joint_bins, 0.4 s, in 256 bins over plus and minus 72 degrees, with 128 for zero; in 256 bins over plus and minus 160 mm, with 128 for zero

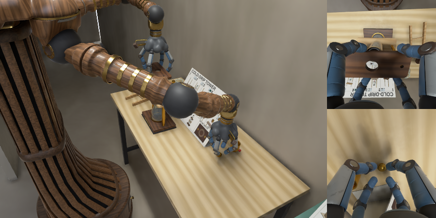R joints 53 80 -116 81 83 -63 -89, 708 -413 773, 0 0 -100, -51 86 1, 41, tips 0 -30 179, 30 0 179, 0 30 179, -30 0 179. L joints 29 94 -92 121 93 -86 47, 525 8 1070, -1 0 -100, -72 70 0, 109, tips 0 66 179, 64 2 178, -3 -63 178, -64 -2 178. Torso joints 371. Base. Camera 91 -1104 1642, 32 75 -58, 92 -39 0

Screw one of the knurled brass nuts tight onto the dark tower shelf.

128 128 128 128 128 128 128 54 128 128 128 128 128 128 128 128 128 128 128 128 128 126 126 128 125 129 128 123 128 128 128 128 128 128 128 128 128 128 128 128 128 128 128 128
